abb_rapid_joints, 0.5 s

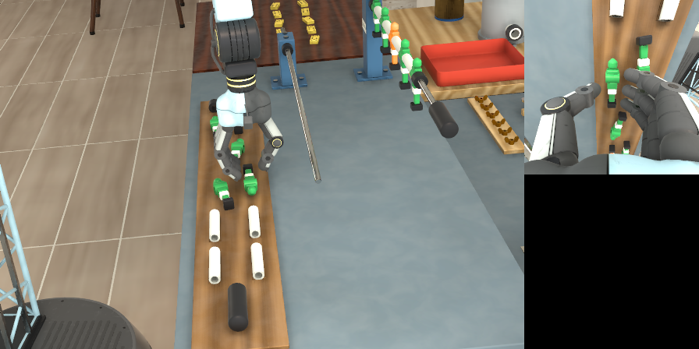R joints -20 79 -29 103 90 29 96, 627 -48 62, 0 0 -100, -99 -15 0, 37, tips 0 -31 176, 30 29 178, 0 29 178, -30 29 178. Torso joints 874. Camera 853 -1588 873, -11 87 -48, 99 9 -8
MoveAbsJ [-20.5,79.0,-29.1,102.7,90.0,28.7,95.6], vmax, fine, tool0;
g_MoveTo 36.6;
Set_thumb [0.0,-31.1,175.8];
Set_index [30.3,28.8,178.1];
Set_middle [0.0,28.8,177.9];
Set_ring [-30.3,28.8,178.1];
Set_torso [873.6];

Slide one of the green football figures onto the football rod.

MoveAbsJ [-22.2,78.8,-28.6,103.6,91.4,28.2,94.7], vmax, fine, tool0;
g_MoveTo 37.2;
Set_thumb [0.0,-30.6,175.8];
Set_index [30.3,29.1,178.2];
Set_middle [0.0,29.2,178.0];
Set_ring [-30.3,29.1,178.1];
